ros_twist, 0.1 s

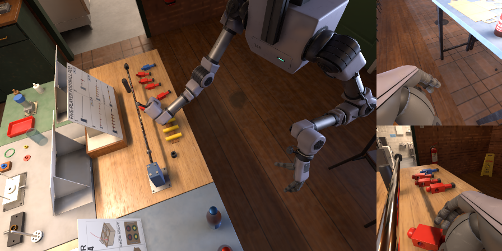R 541 -462 873, 33 -51 -80, -84 -55 1, 44, tips 14 17 124, 23 77 126, 5 76 126, -11 40 66, -27 38 59. L 301 345 915, 29 -42 -86, -35 -88 31, 96, tips 15 12 123, 26 -105 124, 5 -106 125, -16 -106 122, -40 -102 103. Base. Camera 762 432 1873, -27 -50 -82, -79 61 -11

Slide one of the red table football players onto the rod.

right_twist: {linear: {x: 0.003, y: -0.005, z: -0.001}, angular: {x: 0.00, y: 0.00, z: 0.00}}
right_gripper: {position: 0.045}
right_thumb: {thumb_x: 0.000, thumb_y: 0.000, thumb_z: 0.000}
right_index: {index_x: 0.000, index_y: 0.000, index_z: 0.000}
right_middle: {middle_x: 0.000, middle_y: 0.000, middle_z: 0.000}
right_ring: {ring_x: 0.000, ring_y: 0.000, ring_z: 0.000}
right_little: {little_x: 0.000, little_y: 0.000, little_z: 0.000}
left_twist: {linear: {x: 0.000, y: 0.000, z: 0.000}, angular: {x: 0.00, y: 0.00, z: 0.00}}
left_gripper: {position: 0.096}
left_thumb: {thumb_x: 0.000, thumb_y: 0.000, thumb_z: 0.000}
left_index: {index_x: 0.000, index_y: 0.000, index_z: 0.000}
left_middle: {middle_x: 0.000, middle_y: 0.000, middle_z: 0.000}
left_ring: {ring_x: 0.000, ring_y: 0.000, ring_z: 0.000}
left_little: {little_x: 0.000, little_y: 0.000, little_z: 0.000}
cmd_vel: {linear: {x: 0.000, y: 0.000}, angular: {z: 0.00}}
